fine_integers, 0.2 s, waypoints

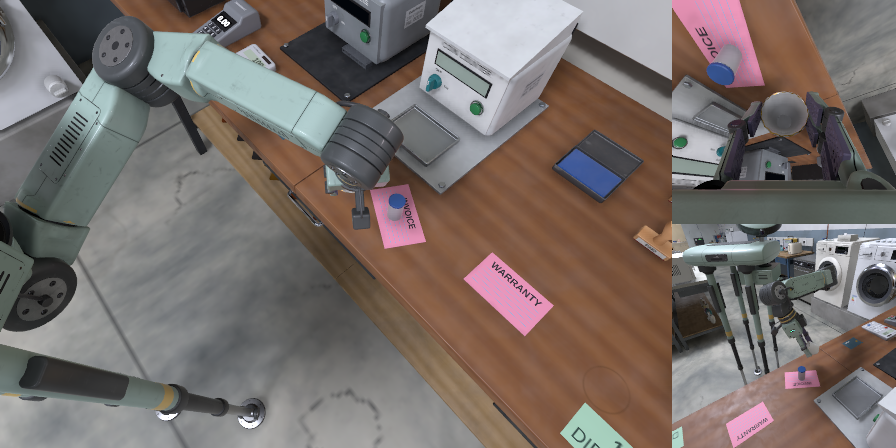R 452 -473 972, 45 6 -89, -15 99 -1, 54. Camera 69 -492 1524, 47 7 -88, 8 -100 -3
45194,-47264,97170,-2075,26651,341,5411

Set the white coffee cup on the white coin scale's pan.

47837,-49063,97670,-5240,27547,-1320,4020
